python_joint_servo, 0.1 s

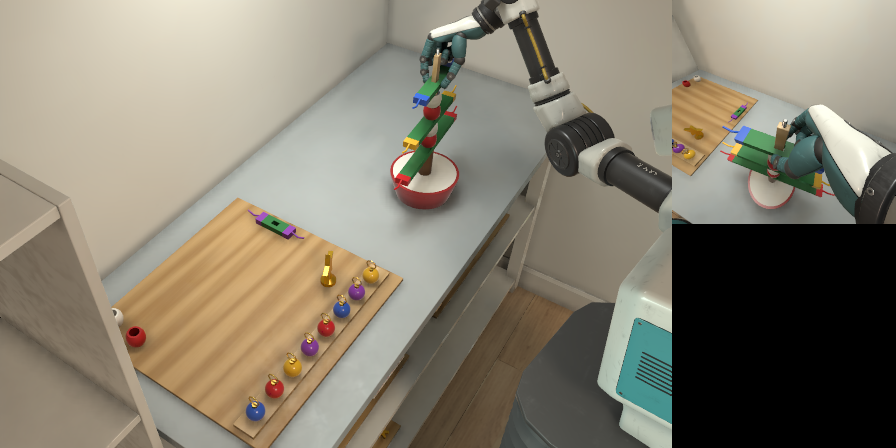R joints 76 24 67 52 -105 4, 654 -301 302, -10 47 -88, 97 24 1, 13, tips 16 26 125, 15 65 126, 7 44 64, -10 42 57, -22 41 52. Torso joints 247. Base. Camera -13 718 1074, 48 -52 -70, -74 -68 0
arm.servo_j([1.327, 0.414, 1.171, 0.905, -1.830, 0.072])
arm.gripper.move(0.013)
arm.move_thumb(0.016, 0.026, 0.125)
arm.move_index(0.015, 0.065, 0.126)
arm.move_middle(0.007, 0.044, 0.064)
arm.move_ring(-0.010, 0.042, 0.057)
arm.move_little(-0.022, 0.041, 0.052)
torso.move(0.247)
base.move(0.000, 0.000, 0.000)

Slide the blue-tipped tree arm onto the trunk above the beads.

arm.servo_j([1.291, 0.421, 1.192, 0.917, -1.814, 0.069])
arm.gripper.move(0.000)
arm.move_thumb(0.016, 0.032, 0.124)
arm.move_index(0.016, 0.057, 0.124)
arm.move_middle(0.007, 0.044, 0.065)
arm.move_ring(-0.010, 0.042, 0.058)
arm.move_little(-0.021, 0.041, 0.052)
